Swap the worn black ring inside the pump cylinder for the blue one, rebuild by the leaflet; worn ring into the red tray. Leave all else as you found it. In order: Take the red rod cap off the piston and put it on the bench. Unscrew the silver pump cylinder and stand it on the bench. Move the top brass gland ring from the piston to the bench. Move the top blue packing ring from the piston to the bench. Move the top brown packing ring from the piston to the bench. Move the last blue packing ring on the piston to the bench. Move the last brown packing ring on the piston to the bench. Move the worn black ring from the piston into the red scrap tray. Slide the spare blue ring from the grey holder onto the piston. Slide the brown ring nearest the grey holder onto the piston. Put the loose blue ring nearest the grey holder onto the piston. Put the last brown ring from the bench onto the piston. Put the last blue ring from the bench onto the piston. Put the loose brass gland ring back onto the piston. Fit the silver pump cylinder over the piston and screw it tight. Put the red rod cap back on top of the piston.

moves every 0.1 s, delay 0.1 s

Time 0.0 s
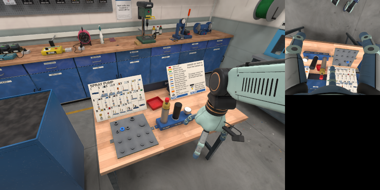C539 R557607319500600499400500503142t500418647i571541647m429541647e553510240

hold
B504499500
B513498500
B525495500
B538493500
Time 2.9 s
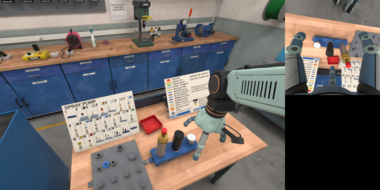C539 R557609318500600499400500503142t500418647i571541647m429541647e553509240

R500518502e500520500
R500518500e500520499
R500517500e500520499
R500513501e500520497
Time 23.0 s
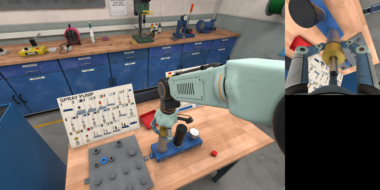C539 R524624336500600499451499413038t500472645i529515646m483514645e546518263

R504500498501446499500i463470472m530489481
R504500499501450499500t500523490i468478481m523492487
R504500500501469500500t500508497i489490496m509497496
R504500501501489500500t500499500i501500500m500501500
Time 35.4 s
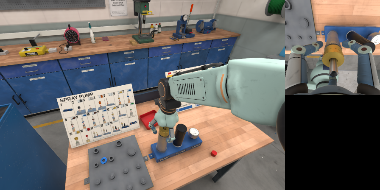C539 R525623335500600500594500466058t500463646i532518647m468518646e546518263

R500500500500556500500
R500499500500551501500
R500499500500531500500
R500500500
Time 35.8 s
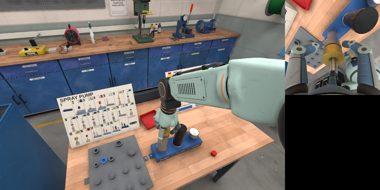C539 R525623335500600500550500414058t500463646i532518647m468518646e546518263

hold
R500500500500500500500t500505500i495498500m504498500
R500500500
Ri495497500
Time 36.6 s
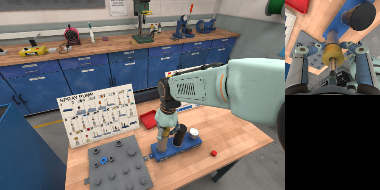C539 R525623335500600500549500413045t500471647i528516646m474515646e546518263

Rt500499500m501500500
Rt500512496i483490494m514492495
Rt500524489i468482484m528484484
Rt500532482i460477473m538478473
Rt500531483i461478474
Ri462478474m537480474
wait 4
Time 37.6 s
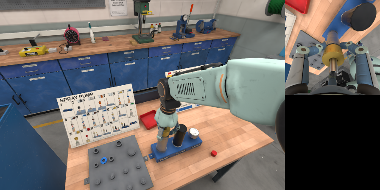C539 R525623335500600500549500413039t500474645i525515646m476513646e546518263

R500499499
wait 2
R500498499500477500500
R500498499500453500500
R500498499500445500500
R500498499500445500500
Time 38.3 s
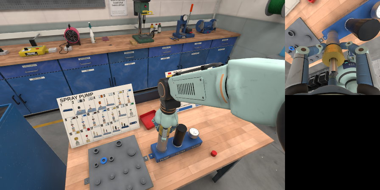C539 R525623335500600500588500452039t500474645i525515646m476513646e546518263

R500499499500445500500
R500499499500445500500
R500498500500445500500
R500498500500444500500
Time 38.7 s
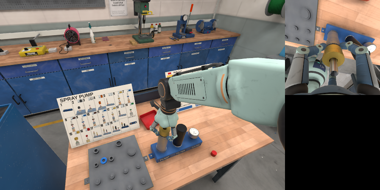C539 R525623335500600500591500542039t500474645i525515646m476513646e546518262

R500499500500445500500
R500499500500446499500
R499498500500444499500
R499499500500445500500
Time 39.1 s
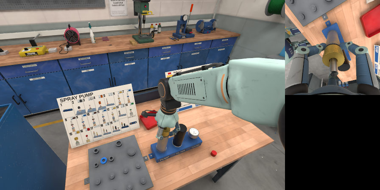C539 R525623335501600500539500592039t500474645i525515646m475513646e546518262

R499499500500445500500
R499499500500445500500t500529485m539482474
R499499500500445500500
R498499500500446499500
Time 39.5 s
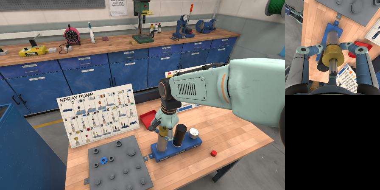C539 R525623335500600500458500591039t500474645i524515646m475513646e546518262

R498499500500446499500
R498499500500445500500
R498498499500445500500
R498497499501445499500
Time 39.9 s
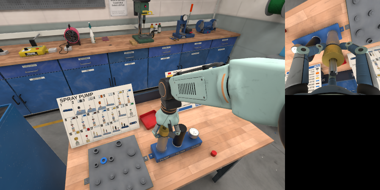C539 R525623335500600500405500531039t500474645i524515646m475513646e546518262

R498496499501444499500
R498495498500445500500
R498495498500445500500
R498494498500445499500
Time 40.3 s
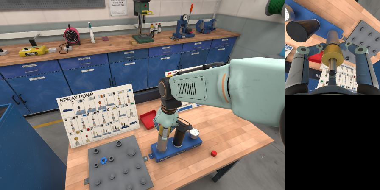C539 R525622335500600500414500449039t500473646i525514646m475513646e546518262

R499493498501445499500m539484474
R499492498500445500500
R499492498500444500500t500531483m537480474
R499491498500449500500
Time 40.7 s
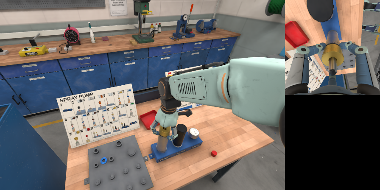C539 R525622335500600499490499401039t500473646i525514646m476512646e546518262

R500491498501469500500
R500491498501489500500
hold
hold
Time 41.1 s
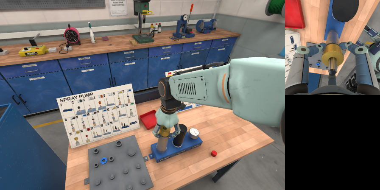C539 R525622335500600500508500400039t500473646i525514646m475512646e547517261

R500493498
R500495499
R500497499
R500499498t500524489i470483483m530485483
Rt500508497i489493496m511494496
Rt500499500i501500500m499500500
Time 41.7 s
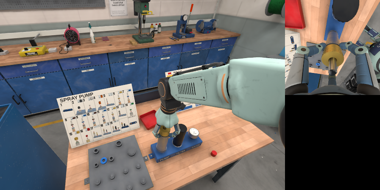C539 R525622335500600500508500400040t500472646i525514646m475512646e546518262

Rt500497500i503502500m497502500
R500500499t500496500i504503500m496503500
Rt500494500i506504500m494506500
Rt500493500i504503501
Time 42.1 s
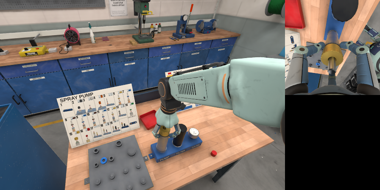C539 R525622335500600500508500400048t500468646i528516646m472514646e547517262

Rt500496500m497503500
Ri501501500
Rm500501500
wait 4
R500500501
hold
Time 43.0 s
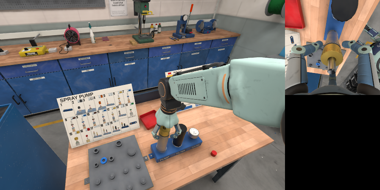C539 R525622335500600500508500400058t500463646i532519646m468519646e546518262

hold
hold
R500500500500523501500
R500500500500546501500
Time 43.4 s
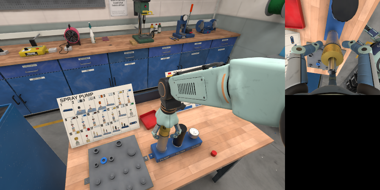C539 R525622335500600500494500400058t500463646i532519646m468519646e547518262

R500500500500554500500
R499500500500555500500
R499500500500554501500
R500500500500555501500
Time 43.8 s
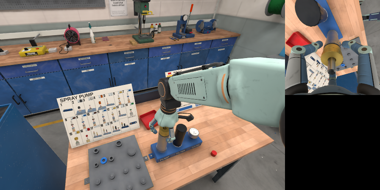C539 R525622335500600500416500445058t500463646i532519646m468519646e546518262

R501500500500555501500
R500500500500555501500
R500500500499555501500
R500500500499555500500
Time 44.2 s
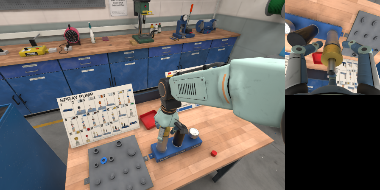C539 R525622335500600500401500515058t500463646i532519646m468519646e547518262

R500500500500555500500
R500500500500555501500
R500500500500555501500
R500500500500555500500
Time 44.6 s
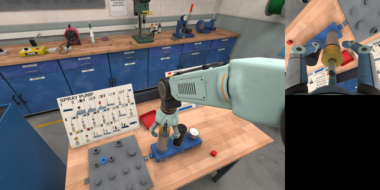C539 R525622335500600500445500583058t500463646i532519646m468519646e546518262

R500500500500555500500
R500500500500555501500
R500500500500555501500
R500500500500555501500
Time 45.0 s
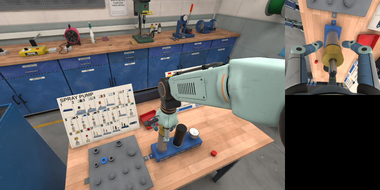C539 R525622335500600500525500597058t500463646i532519646m468519646e546518262

R500500500500555501500
R500500500500554500500
R500500500500554500500
R500500500500555501500
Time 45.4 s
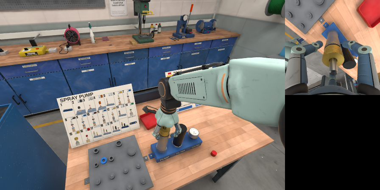C539 R525622335500600500588500547058t500463646i532519646m468519646e546518262

R500500500500556501500
R500500500500555500500
R500500500500554500500
R500500500500555500500
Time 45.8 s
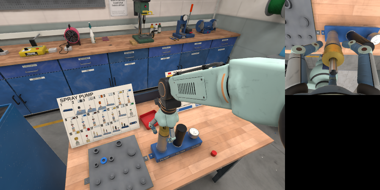C539 R525622335500600500590500457058t500463646i532519646m468519646e546518262

R500500500500555501500
R500500500500551501500
R500500500500532500500
hold
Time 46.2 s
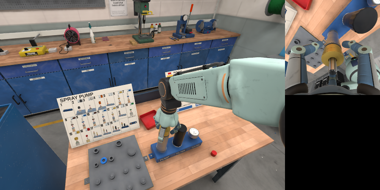C539 R525622335500600500551500414058t500463646i532519646m468519646e546518262

hold
Rt500505500i496498500m504498500
R500500500500500500500
Ri496498500
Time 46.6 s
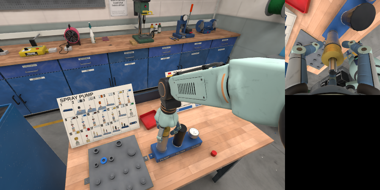C539 R525622335500600500550500413051t500467646i529517646m471517646e546518262

Rt500505500i496498500m503498500
Ri496498500m503498500
Rt500505500i496498500m503498500
Rt500499500i501500500m503498500
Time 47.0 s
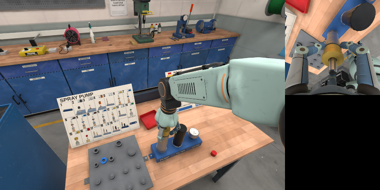C539 R525622335500600500550500413045t500470647i528516647m475515646e546518262

Rt500499500m503498501
Rm503498501
Rt500507498i491495497m507496497
Rt500520492i475486489m522487488
Rt500531485i463479477m534480476
Rt500532483i462477474m537479473
Rm536479474
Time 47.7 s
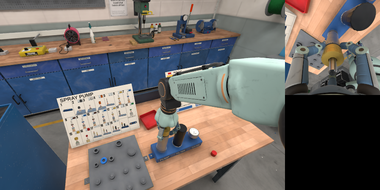C539 R525623335500600500550500413039t500473646i525516646m477513646e547518262

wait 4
R501498500
hold
hold
R501498500500477500500
R501498500500454500500
R501498500500446500500
R501498501500445500500i464475474m537481474
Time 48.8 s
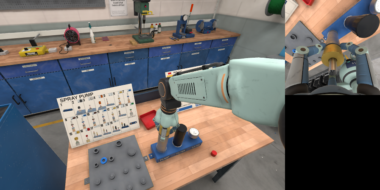C539 R525623335500600500583500444039t500473646i524516646m477512646e547518262

R501497501500446499500
R501496501501445499500
R500496500500445500500
R501495500500446500500
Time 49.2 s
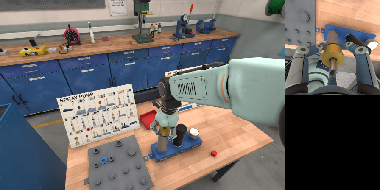C539 R525622335500600500597500523039t500473646i525516646m478513646e547518262

R500494500500445500500
R500493500501445499500
R500493500501446499500
R500494500500445500500
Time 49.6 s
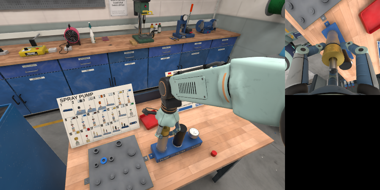C539 R525622335500600500548500588039t500473646i525515646m478513646e547517262

R500494500500445500500
R500494500500449499500
R500494499500469499500
R500491499500488500500
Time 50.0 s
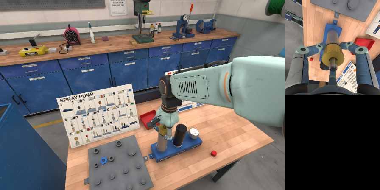C539 R525621335500600500475500597039t500473646i525515646m478513646e547517262

Ri463476473m535480475
hold
hold
hold
